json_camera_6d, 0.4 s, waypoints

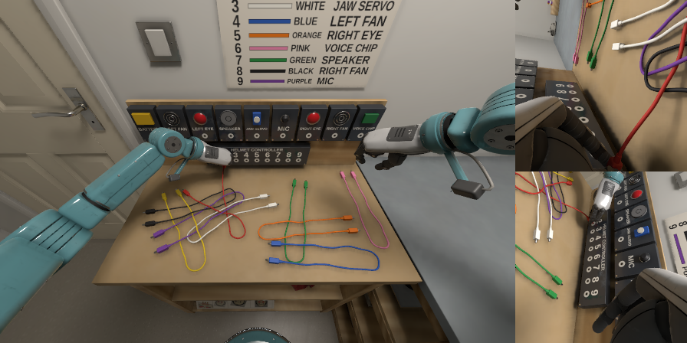R 271 -21 430, 24 38 89, -82 -41 40, 11, tips 15 28 125, 15 65 125, 6 44 74. L -118 -29 636, 2 14 99, -100 -2 2, 0, tips 17 -36 124, 16 -56 126, 6 -36 72. Base. Head 0 46. Camera 493, 0 -70 -72
{"right": {"position": [0.271, -0.021, 0.430], "rotation": [-0.518, 0.829, -0.212, -0.820, -0.410, 0.400], "gripper": 0.011, "thumb": [0.015, 0.028, 0.125], "index": [0.015, 0.065, 0.125], "middle": [0.006, 0.044, 0.074]}, "left": {"position": [-0.118, -0.029, 0.636], "rotation": [-0.018, 0.990, -0.137, -1.000, -0.016, 0.018], "gripper": 0.000, "thumb": [0.017, -0.036, 0.124], "index": [0.016, -0.056, 0.126], "middle": [0.006, -0.036, 0.072]}, "base": [0.000, 0.000, 0.000], "head": [0.000, 0.801]}

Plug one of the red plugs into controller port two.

{"right": {"position": [0.270, -0.021, 0.431], "rotation": [-0.518, 0.829, -0.213, -0.820, -0.409, 0.400], "gripper": 0.011, "thumb": [0.015, 0.028, 0.125], "index": [0.015, 0.065, 0.125], "middle": [0.007, 0.044, 0.075]}, "left": {"position": [-0.121, -0.038, 0.642], "rotation": [-0.023, 0.991, -0.131, -1.000, -0.021, 0.017], "gripper": 0.001, "thumb": [0.018, -0.063, 0.112], "index": [0.022, -0.028, 0.112], "middle": [0.005, -0.036, 0.072]}, "base": [0.000, 0.000, 0.000], "head": [0.002, 0.801]}
